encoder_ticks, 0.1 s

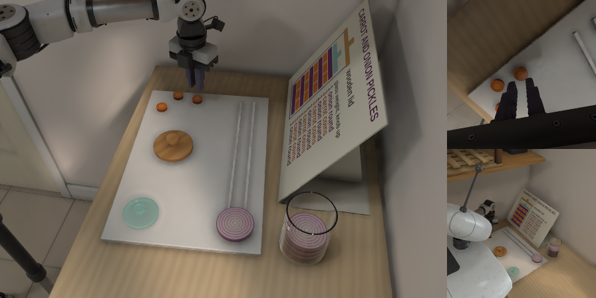R joints -95 94 90 75 86 90 -47, 570 518 72, 1 1 -100, 92 -39 0, 15. Torso joints 600. Base. Camera 765 -260 717, -11 66 -75, 99 15 -1
964,3121,3076,2906,3026,3075,1509,15,600,0,0,2048

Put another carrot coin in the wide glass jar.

966,3110,3085,2905,3034,3063,1509,42,600,0,0,2048
